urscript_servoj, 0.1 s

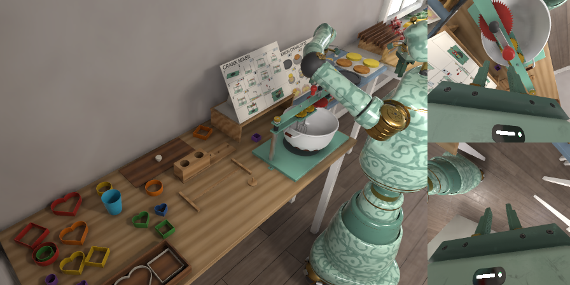R joints 109 103 -84 135 -126 133 -60, 256 -420 1118, -1 2 -100, 71 -71 -2, 31. L joints 120 14 -100 86 -106 110 -101, 478 38 1171, 7 6 -100, -70 71 -1, 40. Torso joints 372. Base. Camera -226 1295 1943, 56 -52 -65, -68 -74 0
servoj([1.9008, 1.8028, -1.4712, 2.3648, -2.2059, 2.3184, -1.0448]) # right
rq_move(184) # right
servoj([2.0935, 0.2359, -1.7455, 1.4936, -1.8526, 1.9126, -1.7648]) # left
rq_move(163) # left
set_torso([0.372])
set_base([0.000, 0.000, 0.0000])

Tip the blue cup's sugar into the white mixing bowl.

servoj([1.9009, 1.8010, -1.4708, 2.3649, -2.2066, 2.3195, -1.0437]) # right
servoj([2.1065, 0.3356, -1.8161, 1.5609, -1.9078, 1.8803, -1.8090]) # left
set_base([0.000, 0.000, -0.0001])
